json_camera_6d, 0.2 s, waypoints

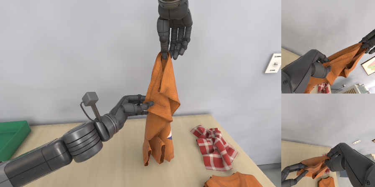R 71 -110 394, -2 87 49, 40 -44 81, 0, tips 16 46 122, 19 60 126, 4 53 125, -13 50 122, -27 52 110. L 33 32 446, 97 -8 22, 24 48 -85, 0, tips 16 -47 121, 20 -60 126, 4 -56 124, -12 -53 121, -28 -55 109. Base. Head -6 26. Camera 591, 1 -87 -49
{"right": {"position": [0.071, -0.110, 0.394], "rotation": [-0.918, -0.208, 0.337, 0.396, -0.440, 0.806], "gripper": 0.000, "thumb": [0.016, 0.046, 0.122], "index": [0.019, 0.060, 0.126], "middle": [0.004, 0.053, 0.125], "ring": [-0.013, 0.050, 0.122], "little": [-0.027, 0.052, 0.110]}, "left": {"position": [0.033, 0.032, 0.446], "rotation": [0.037, -0.876, -0.481, 0.235, 0.475, -0.848], "gripper": 0.000, "thumb": [0.016, -0.047, 0.121], "index": [0.020, -0.060, 0.126], "middle": [0.004, -0.056, 0.124], "ring": [-0.012, -0.053, 0.121], "little": [-0.028, -0.055, 0.109]}, "base": [0.000, 0.000, 0.000], "head": [-0.101, 0.451]}

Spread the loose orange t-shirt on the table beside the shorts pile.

{"right": {"position": [0.067, -0.110, 0.392], "rotation": [-0.944, -0.222, 0.246, 0.323, -0.452, 0.831], "gripper": 0.001, "thumb": [0.019, 0.067, 0.111], "index": [0.020, 0.040, 0.118], "middle": [0.004, 0.047, 0.121], "ring": [-0.013, 0.050, 0.122], "little": [-0.027, 0.052, 0.110]}, "left": {"position": [0.005, 0.020, 0.437], "rotation": [0.146, -0.878, -0.455, 0.218, 0.477, -0.851], "gripper": 0.000, "thumb": [0.019, -0.067, 0.111], "index": [0.020, -0.042, 0.118], "middle": [0.004, -0.049, 0.121], "ring": [-0.012, -0.053, 0.121], "little": [-0.028, -0.056, 0.109]}, "base": [0.000, 0.000, 0.000], "head": [-0.101, 0.451]}
